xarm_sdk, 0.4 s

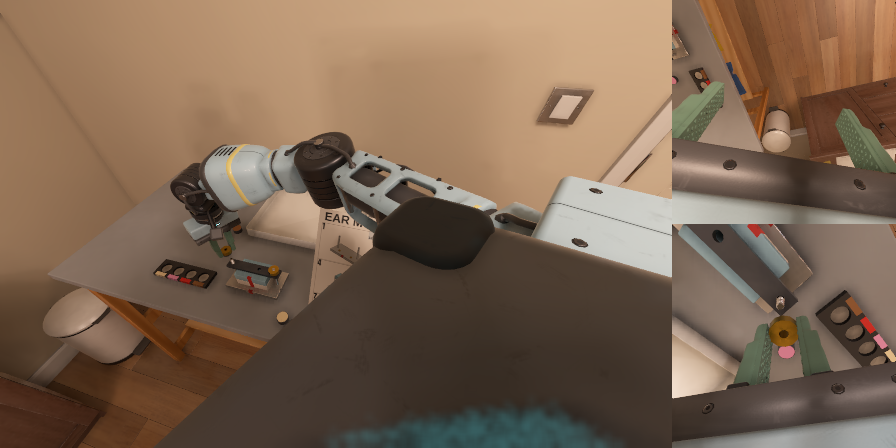R 610 -189 910, 1 0 -100, 5 100 0, 25. L 459 175 1281, 0 0 -100, 0 100 0, 110. Base. Head -47 44. Camera 91 -61 1430, 49 -53 -69, -74 -68 0
right.set_servo_cartesian([610.3, -189.1, 910.2, -179.8, 0.4, 177.2])
right.set_gripper_position(194)
left.set_servo_cartesian([458.5, 175.0, 1280.9, -179.9, 0.2, 180.0])
left.set_gripper_position(850)
base.move(0.0, 0.0, 0.0)
head.move(-47.4, 43.8)

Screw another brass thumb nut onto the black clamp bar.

right.set_servo_cartesian([604.4, -189.2, 908.6, -179.8, 0.4, 177.1])
right.set_gripper_position(9)
left.set_servo_cartesian([458.8, 175.3, 1280.6, -179.9, 0.1, 180.0])
head.move(-47.2, 43.8)
